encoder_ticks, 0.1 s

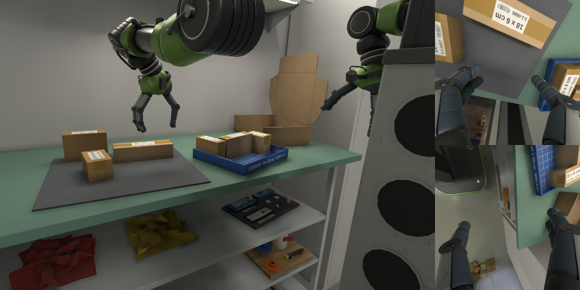R joints 2 -49 138 -1 -109 -2, 174 -224 179, 34 0 -94, 94 0 34, 126, tips 0 -75 146, 12 74 147, -12 74 147. L joints 9 1 95 40 -94 95, 478 213 135, 0 0 -100, 17 -98 0, 83, tips 0 50 146, 12 -49 147, -12 -49 147. Torso joints 840. Base. Camera -221 439 277, 82 -51 -27, -52 -85 4
2072,1490,3617,2040,811,2023,126,0,-75,146,12,74,147,-12,74,147,2152,2060,3131,2507,978,3124,83,0,50,146,12,-49,147,-12,-49,147,840,0,0,2048

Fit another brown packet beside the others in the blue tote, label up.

2070,1490,3617,2040,811,2025,126,0,-75,146,12,74,147,-12,74,147,2277,2116,3063,2502,881,2997,83,0,51,146,12,-50,147,-12,-50,146,840,0,0,2048
